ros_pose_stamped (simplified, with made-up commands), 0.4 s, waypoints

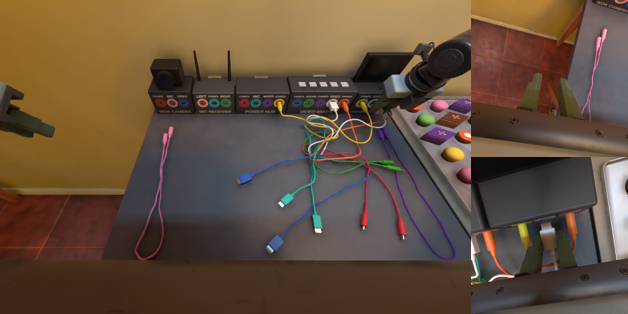R 625 -420 55, 35 0 -94, 0 -100 0, 21. L 418 348 186, 35 0 -94, 1 -100 0, 25. Base. Head 0 55. Camera 193 0 430, 57 0 -82, 0 -100 0
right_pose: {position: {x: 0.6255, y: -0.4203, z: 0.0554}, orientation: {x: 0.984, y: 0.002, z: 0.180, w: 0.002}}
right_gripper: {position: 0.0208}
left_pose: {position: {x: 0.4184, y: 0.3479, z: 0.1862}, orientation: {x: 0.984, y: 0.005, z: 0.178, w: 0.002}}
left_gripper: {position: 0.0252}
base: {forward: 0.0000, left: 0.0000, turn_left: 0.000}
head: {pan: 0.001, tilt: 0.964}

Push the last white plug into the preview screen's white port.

right_pose: {position: {x: 0.6359, y: -0.4198, z: 0.0552}, orientation: {x: 0.984, y: 0.001, z: 0.180, w: 0.002}}
right_gripper: {position: 0.0000}
left_pose: {position: {x: 0.4185, y: 0.3480, z: 0.1861}, orientation: {x: 0.984, y: 0.005, z: 0.178, w: 0.002}}
head: {pan: 0.001, tilt: 0.963}
